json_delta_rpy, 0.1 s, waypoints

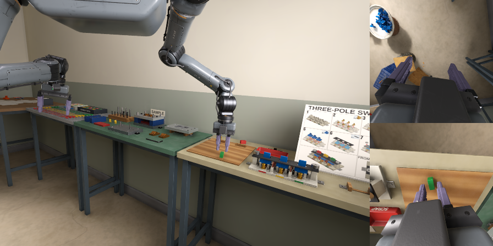R 273 -423 43, 0 0 -100, 36 93 0, 30. L 314 357 177, 10 20 -97, 38 -91 -15, 94. Base. Camera -573 -210 334, 98 -4 -21, -3 -100 5

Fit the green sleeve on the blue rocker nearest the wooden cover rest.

{"right": {"position": {"x": -0.8, "y": 0.3, "z": -22.6}, "rotation": {"roll": 0.0, "pitch": -0.1, "yaw": 0.0}}, "left": {"position": {"x": 0.0, "y": 0.5, "z": -0.5}}, "base": {"forward": -0.3, "left": 0.3, "turn_left": 0.0}}
